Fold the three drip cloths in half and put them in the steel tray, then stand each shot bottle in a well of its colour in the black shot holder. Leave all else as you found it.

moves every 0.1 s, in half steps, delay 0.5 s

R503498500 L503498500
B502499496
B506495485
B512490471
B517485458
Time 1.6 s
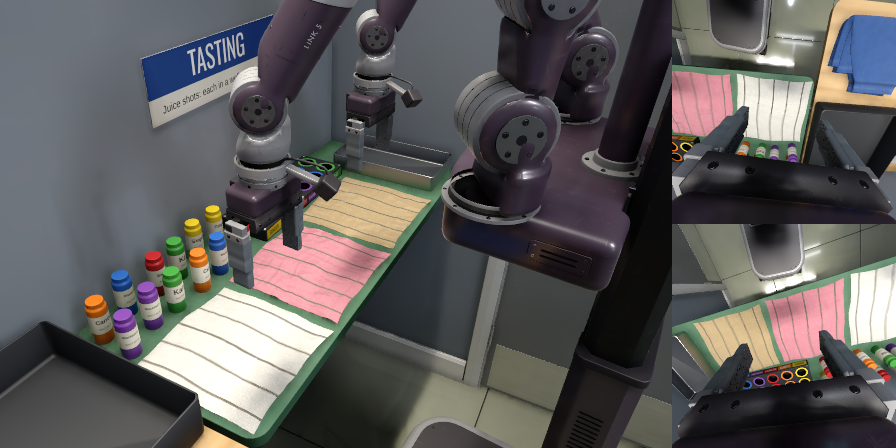C533 R520615488500600500445500417094e560502488 L481615402501600500446500416094e525504407

B522481445
B525478437
B528476432
B529475429
B528475429
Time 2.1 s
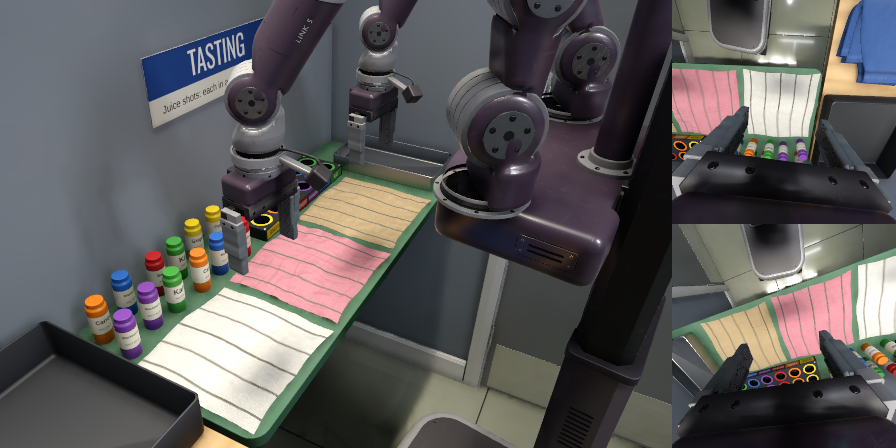C533 R522615495500600500440500420094e561502493 L477615413501600501441501420094e523504413

B527476432
B524478438
B520482449
B516487461
B510492475
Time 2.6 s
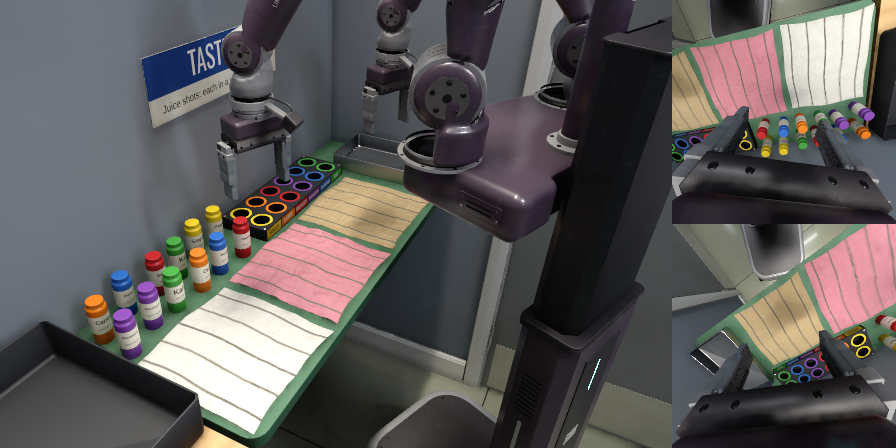C533 R533615532500600500422500438094e570502517 L470615463501600500422500437094e514504449

B504496489
hold
hold
hold
hold
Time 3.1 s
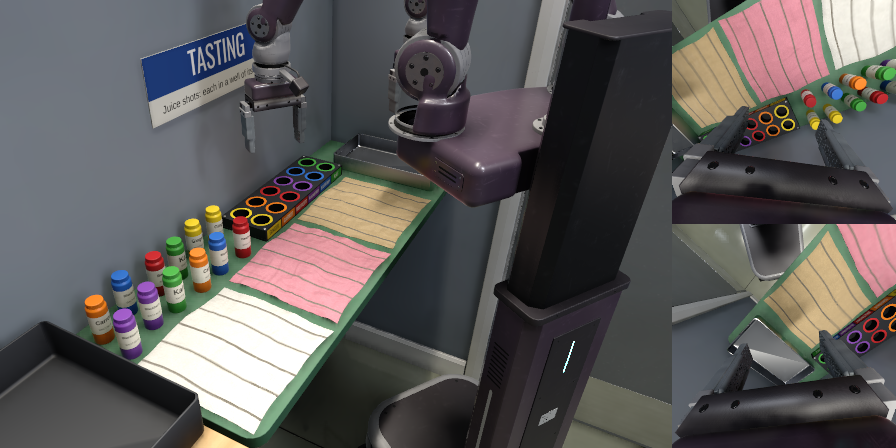C533 R550615557500600500411500454094e584502536 L474614502500600499412500453094e514504482

hold
hold
hold
hold
R502502496500498500500 L505502504500498500500
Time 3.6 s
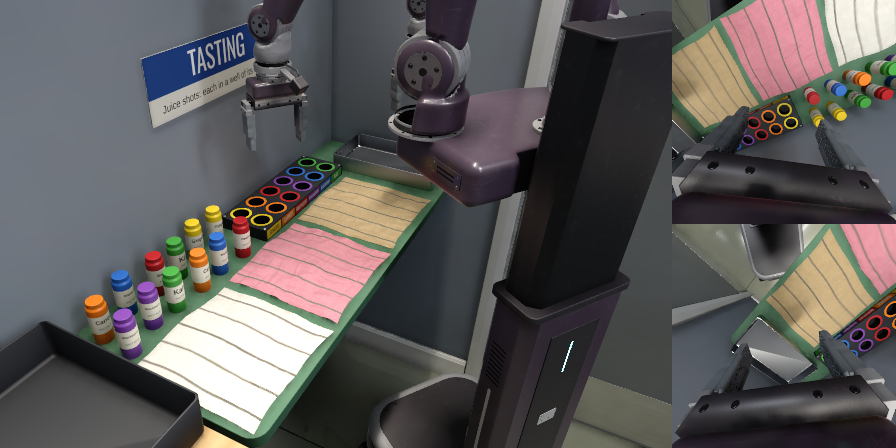C533 R550615557500600500411500455094e585502538 L473615502501600500411501454094e515504485

R502508493500496500495 L510508510500496500495
R500518490500492500500 L516518521500494500500
R499528486500490500492 L522526529500490500495
R500536480501486502500 L527534540501486502500
R499542476501482502494 L532542546501482502494
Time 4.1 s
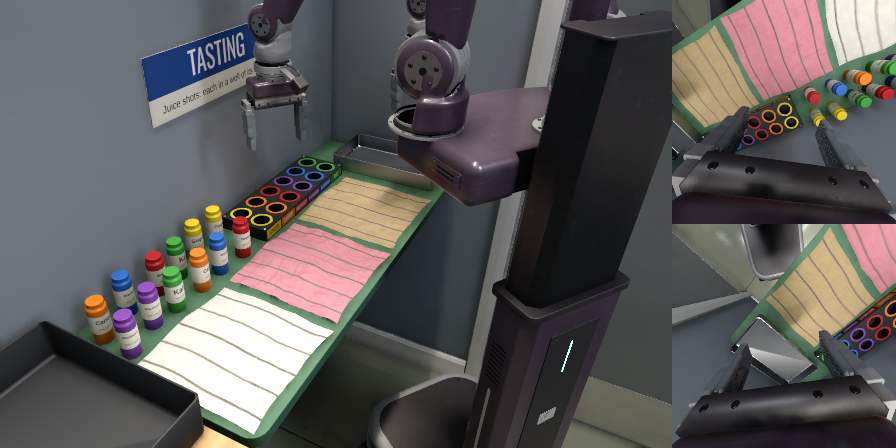C533 R550615557500600500411500455094e585502538 L474615503501600500411500454094e514504485

R498546474500482500500 L534546552500482500500
R497546472498482501494 L535546554502482499495
R497546472498480501500 L535546554503480500500
R498546471500480500495 L534546552503480500494
R498548471500482500500 L537548552503482500500
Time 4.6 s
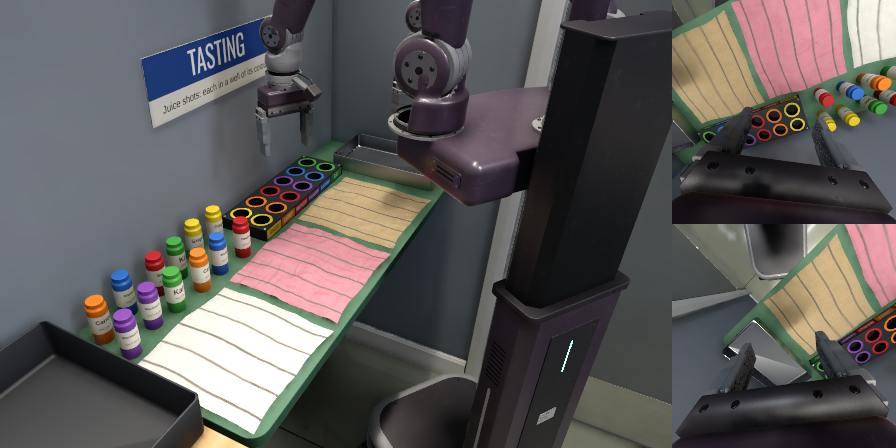C533 R549623553500600500416500446078e581505538 L478622511500600499416500446078e513508490

R498546474500482503494 L536546551503482500495
R498546474500480503500 L534546552503482500500
R497546472500480500495 L535548554503482500494
R497548472500482500500 L535548554502480499500
R500546473500482503494 L533546553502482499495
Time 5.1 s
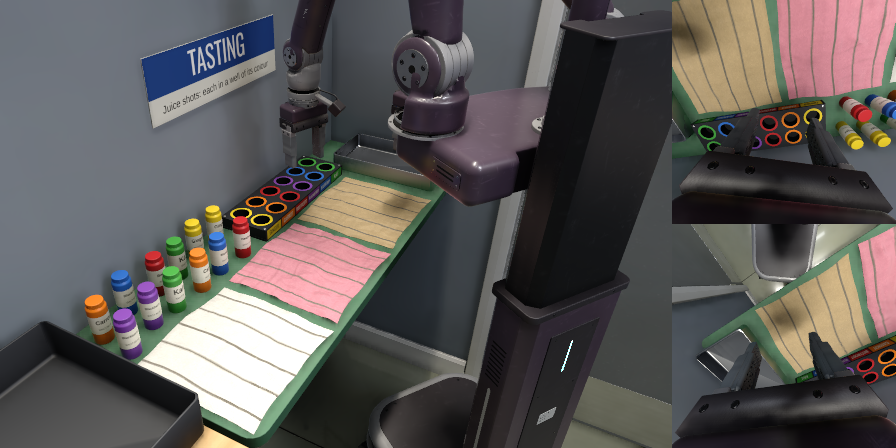C533 R548636546501600500427501432067e572514537 L487636526500600499427500431067e511516502

R500546473500482503500 L533546553503482500500
R498544474500482500497 L533544550503482500496
R498538477500484500500 L530538543501484502500
R498528481500488500500 L524530535501488502500
R500518487501492502500 L516518525502492499500
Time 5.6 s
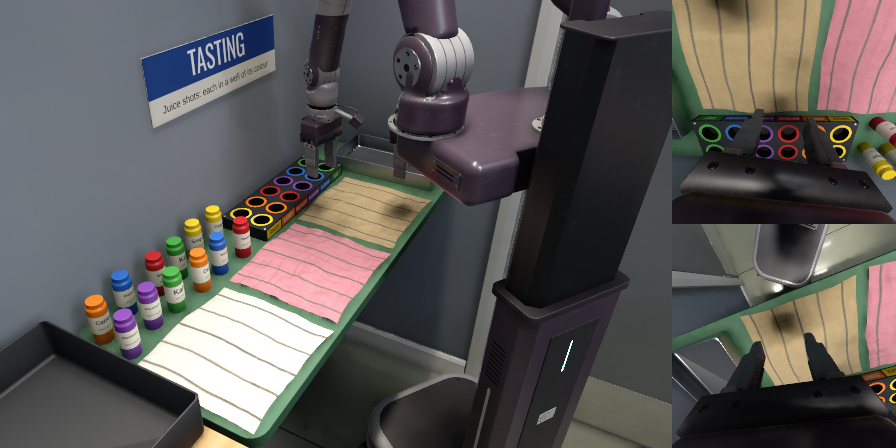C533 R546650539501600500441500420050e563525534 L496650540500600499441500419051e512528516

R500510493501494502500 L511510514502494499500
R502504496 L506504505
hold
hold
hold
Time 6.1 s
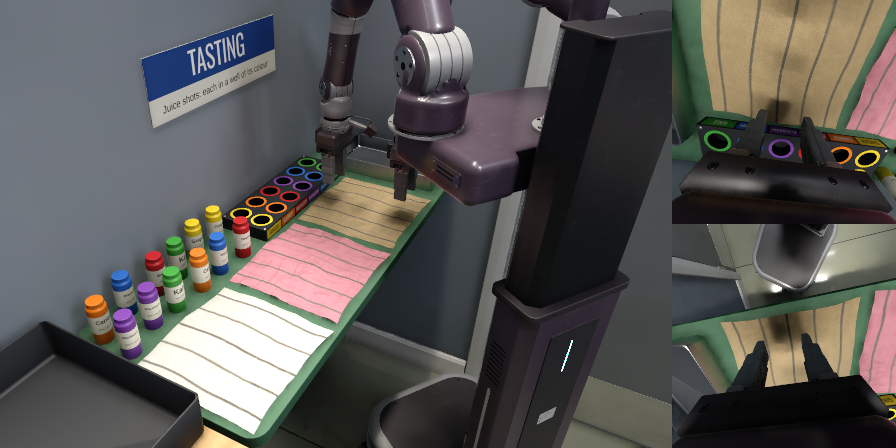C533 R545661533501600500453500412047e558535530 L503661552499600499453499412047e516539526

hold
hold
R504498499 L504496499
hold
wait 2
R502500499 L502502499
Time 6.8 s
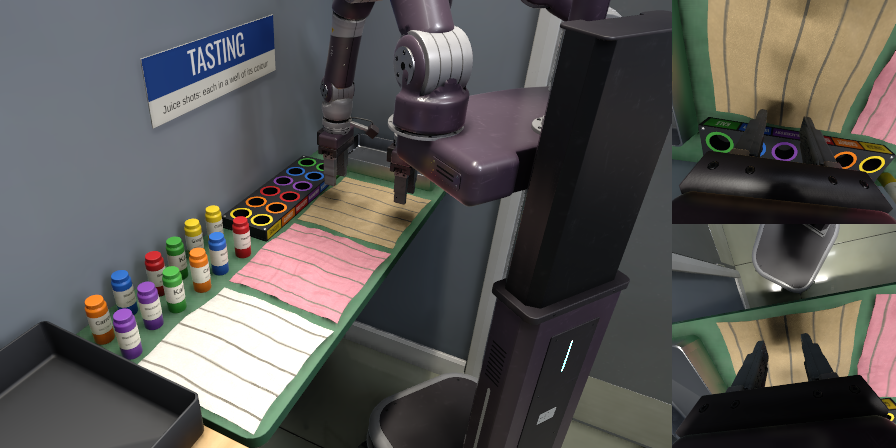C533 R545662532500600500455500411047e557536529 L504662554500600500455500411047e517541528

R499506498 L500506500
R498512497 L500512500
R498516497 L500516500
R498520497 L498518501
R495522496 L498520501
R498522497 L500522503
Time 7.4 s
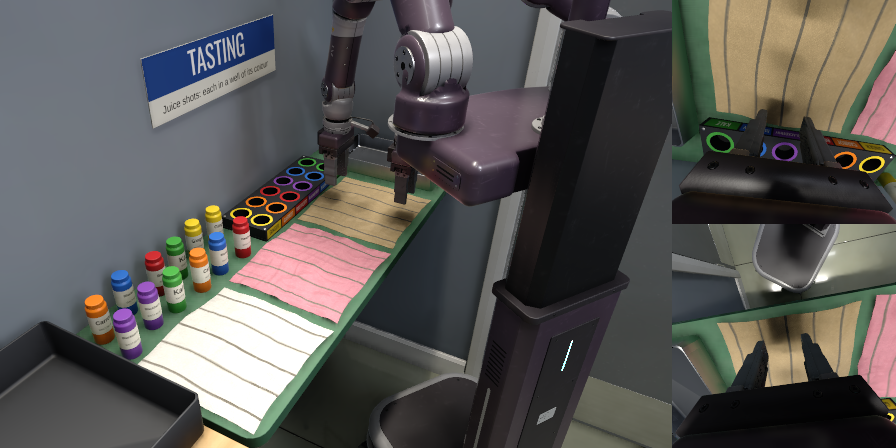C533 R545662532500600500455500411047e557536529 L504662554500600500454500411047e517541528

R499522498498500501500 L501522502
R502522499 L501520502
R502522499 L502520499
R502522499 L503520498
R502520499 L502520499
